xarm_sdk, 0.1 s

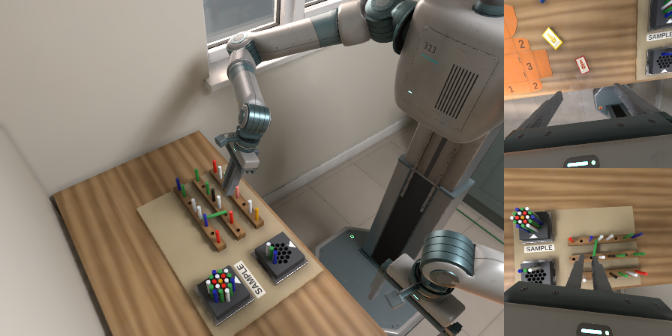R 594 -272 198, 33 -8 -94, -22 -97 1, 19. L 529 294 272, 0 0 -100, 0 -100 0, 128. Base. Camera 944 355 1049, -39 -56 -73, -82 58 -1
right.set_servo_cartesian([593.6, -272.2, 198.3, 179.6, -19.7, -12.8])
right.set_gripper_position(126)
left.set_servo_cartesian([528.6, 294.1, 272.3, 179.9, 0.1, 0.0])
left.set_gripper_position(850)
base.move(0.0, 0.0, 0.0)

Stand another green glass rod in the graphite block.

right.set_servo_cartesian([594.3, -277.1, 191.2, 179.6, -32.1, -13.3])
left.set_servo_cartesian([528.9, 294.2, 272.0, 179.9, 0.1, 0.0])
base.move(-0.1, 0.0, 0.0)
